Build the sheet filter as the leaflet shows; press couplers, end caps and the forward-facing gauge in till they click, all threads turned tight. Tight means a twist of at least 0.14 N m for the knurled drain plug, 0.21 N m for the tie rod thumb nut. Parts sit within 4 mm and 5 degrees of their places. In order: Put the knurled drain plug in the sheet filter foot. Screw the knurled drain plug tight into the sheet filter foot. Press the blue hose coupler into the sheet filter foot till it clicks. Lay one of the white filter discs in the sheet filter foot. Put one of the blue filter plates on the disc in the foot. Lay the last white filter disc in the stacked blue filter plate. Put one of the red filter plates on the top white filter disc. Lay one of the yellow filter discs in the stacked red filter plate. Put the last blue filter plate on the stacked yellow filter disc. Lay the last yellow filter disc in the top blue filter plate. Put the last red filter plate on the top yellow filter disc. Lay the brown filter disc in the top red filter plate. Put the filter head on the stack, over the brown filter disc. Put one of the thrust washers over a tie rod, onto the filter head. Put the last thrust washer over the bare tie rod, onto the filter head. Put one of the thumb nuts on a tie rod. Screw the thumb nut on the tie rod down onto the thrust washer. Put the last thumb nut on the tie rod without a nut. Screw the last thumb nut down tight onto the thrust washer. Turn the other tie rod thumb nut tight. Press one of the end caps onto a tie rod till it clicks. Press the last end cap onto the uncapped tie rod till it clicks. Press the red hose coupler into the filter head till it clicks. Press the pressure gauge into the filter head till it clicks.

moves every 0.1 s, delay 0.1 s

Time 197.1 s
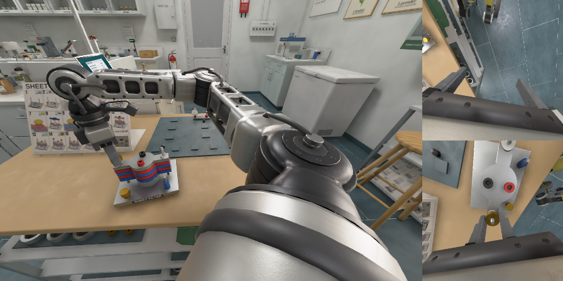C536 R427577323500600500563500422028e494532346 L388517221500600500452500412110e408495160 E438536

R500499500500445500500
R500500500500445499500
R501501500500446500500
R500501500500446500500
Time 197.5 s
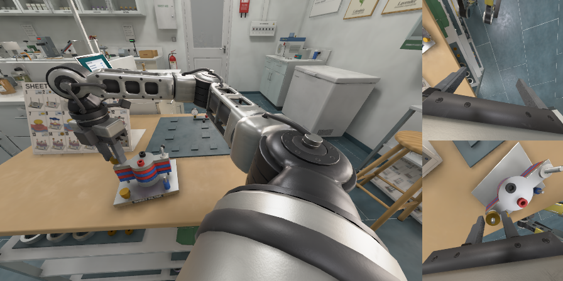C536 R427576323500600500599500484037e494533346 L388517221500600500452500412110e408495160 E438536

R500500500500445500500
R500500500500445500500e500499500
R500500500500445500500
R500500500500445500500
